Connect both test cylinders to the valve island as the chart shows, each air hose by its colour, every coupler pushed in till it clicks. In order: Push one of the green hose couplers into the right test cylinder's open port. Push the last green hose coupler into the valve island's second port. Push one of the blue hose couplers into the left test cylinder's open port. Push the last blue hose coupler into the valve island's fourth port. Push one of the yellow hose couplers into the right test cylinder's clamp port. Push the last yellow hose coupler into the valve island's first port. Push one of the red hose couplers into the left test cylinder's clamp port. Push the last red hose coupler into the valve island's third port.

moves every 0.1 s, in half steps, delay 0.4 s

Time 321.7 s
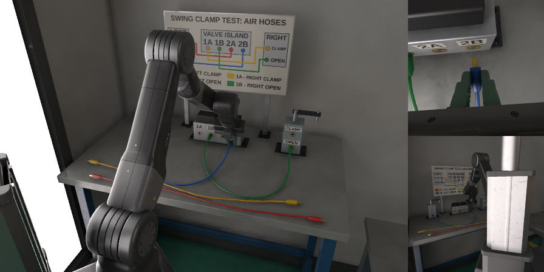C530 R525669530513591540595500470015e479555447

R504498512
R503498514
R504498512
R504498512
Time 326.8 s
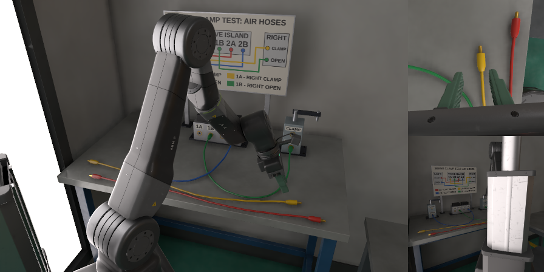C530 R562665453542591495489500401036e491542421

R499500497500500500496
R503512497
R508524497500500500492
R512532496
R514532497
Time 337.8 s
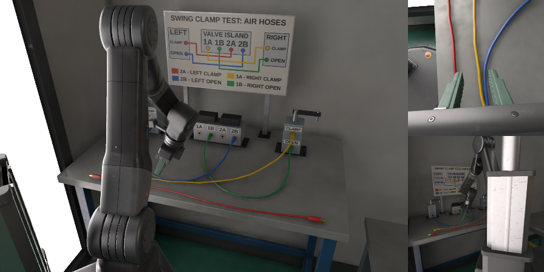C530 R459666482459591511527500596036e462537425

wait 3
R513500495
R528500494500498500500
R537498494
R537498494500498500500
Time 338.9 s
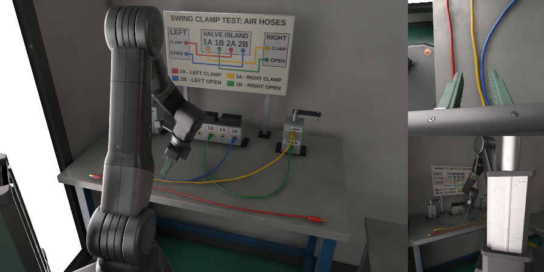C530 R467666481459591511526500597036e465538425

R499498497
hold
hold
hold
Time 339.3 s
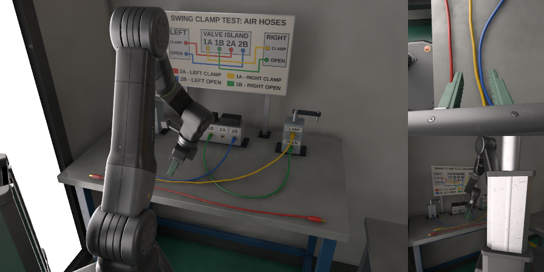C530 R470666481459591510525500597036e467538425

R516498493500504500500
R532498489500506500500
R545498486500508500500
R551500486500510500500
R551500486500510500500
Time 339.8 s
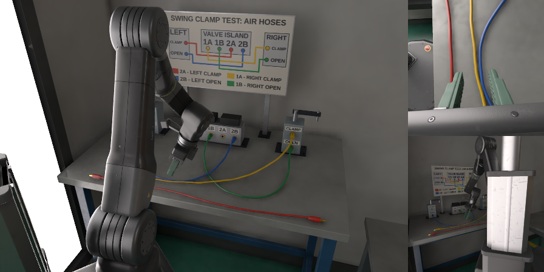C530 R470666481459591510525500597036e467538425

R547500487501510498500
R538498487501508498500
R528498490500506500500
R516498493
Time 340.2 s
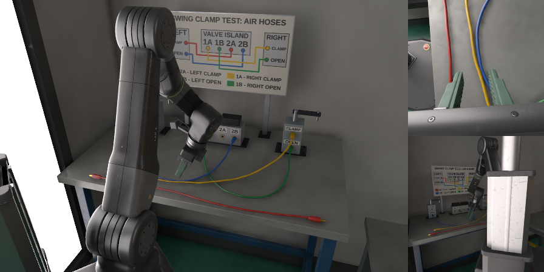C530 R480666478460591513532501595036e472538424

hold
hold
R498500499
hold
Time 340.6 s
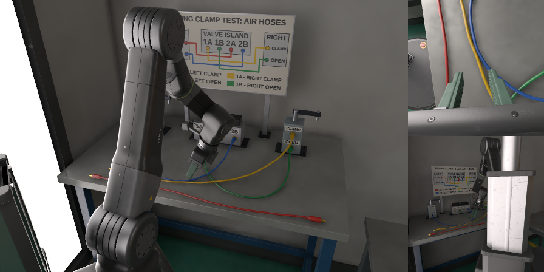C530 R488666476461591515537500593036e475539423

hold
hold
hold
R498500499
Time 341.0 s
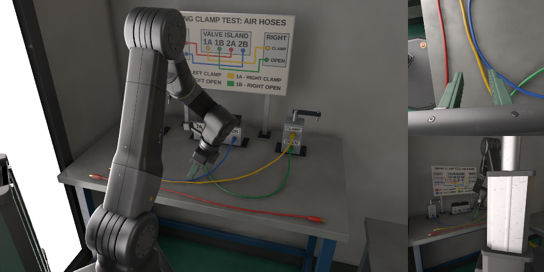C530 R488666476461591515537500593036e475539423

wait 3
R515498495500504500500
R532498496500510500500
R545498497500514500500
R549498496500518500500
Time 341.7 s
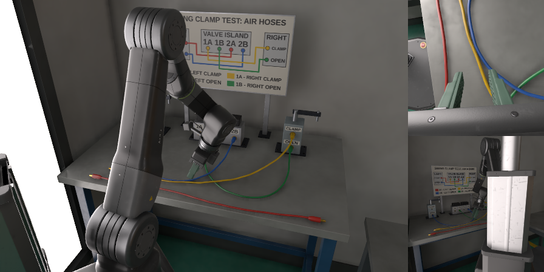C530 R488666477461591515537500593036e475539424

R549498496500518500500
R545498495501516498500
R536498495501514498500
R528498496500510500500
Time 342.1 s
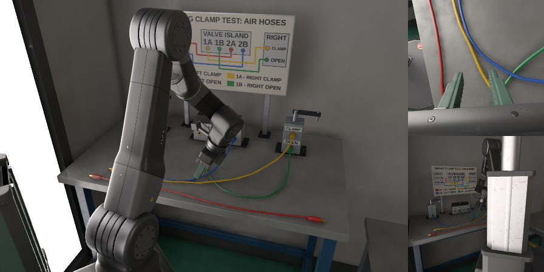C530 R497666476462591519546501589036e479539423

R516500498
hold
hold
hold
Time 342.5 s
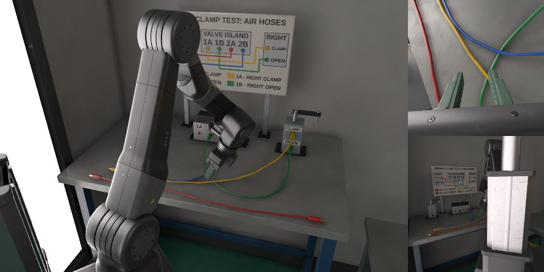C530 R505666475465591523555501584036e483540422

hold
R512498498502506501500
R524498499502512501500
R533498498500516500500
R538498498501520498500
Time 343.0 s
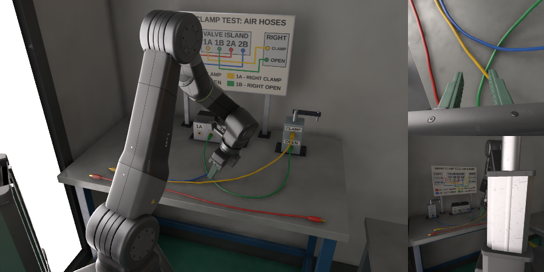C530 R506666475465591523555501583036e483540422

R545498497501526498500
R549498496500528500500
R551500497500528500500
R549500496500528500500
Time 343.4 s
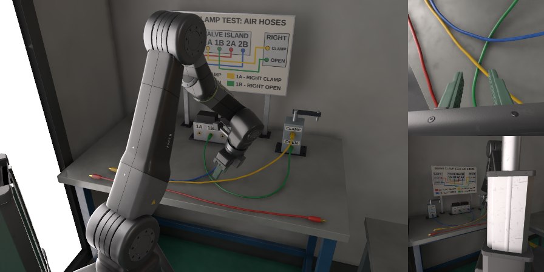C530 R513666476468591527565500576036e486541421

R540498497501524498500
R534498497501520498500
R527498498500514500500
R522498498500510500500
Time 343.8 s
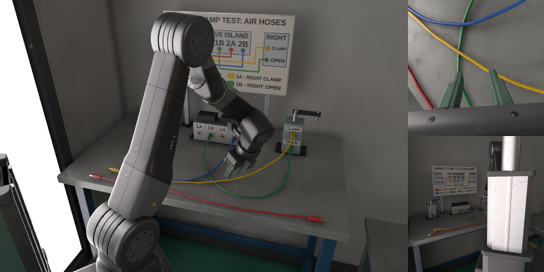C530 R524666475474591533579501561036e490541420

R514500497500506500500
hold
R498498499
hold
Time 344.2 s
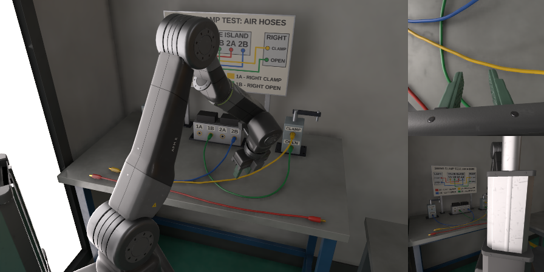C530 R530666475478591536586500551036e492542419

hold
hold
R506498507500506500500
R514498514500514500500
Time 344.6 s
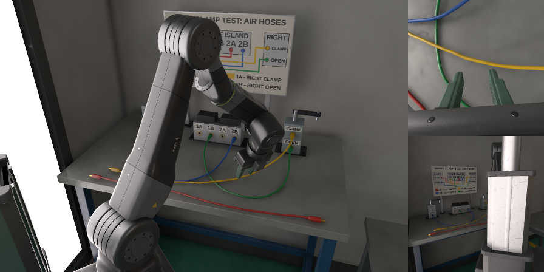C530 R531666475478591537586500550036e492542419

R517500518500520500500
R518500520501524498500
R521498524501528498500
R524498525500532500500
R525498528500534500500
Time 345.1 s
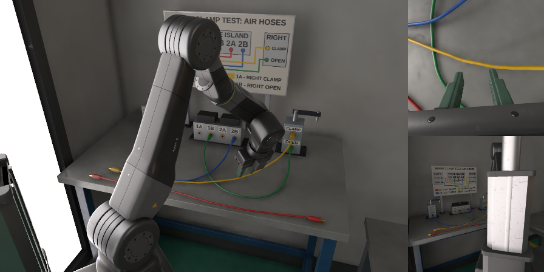C530 R533666477481591538590501544036e493543420

R527498530500536500500
R527498530500536500500
R525498528501534498500
R526498526501534498500
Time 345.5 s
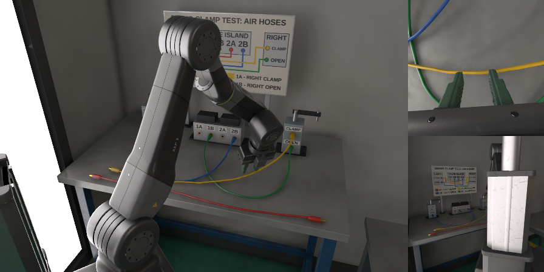C530 R538666483490591541597500523036e493544423

R522498524500532500500
R521498522500528500500
R517498518501522498500
R515498517501516498500
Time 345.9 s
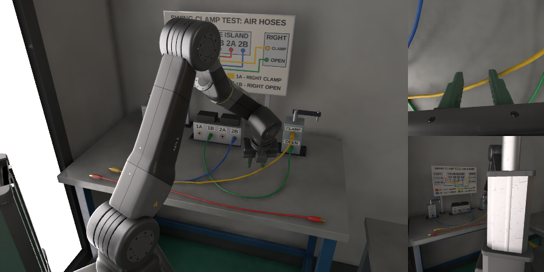C530 R544666489501591542600500497036e492545426

R512498513500512500500
R508498507
R502498501501502498500
R499498497
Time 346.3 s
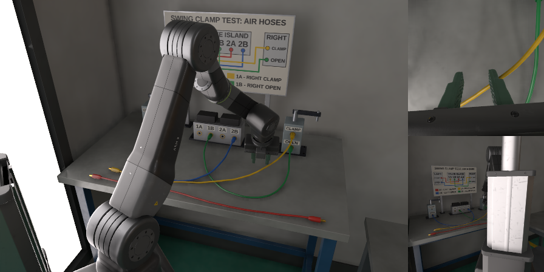C530 R548666494509591541597500478036e492547429

hold
hold
hold
R482488497500498500500
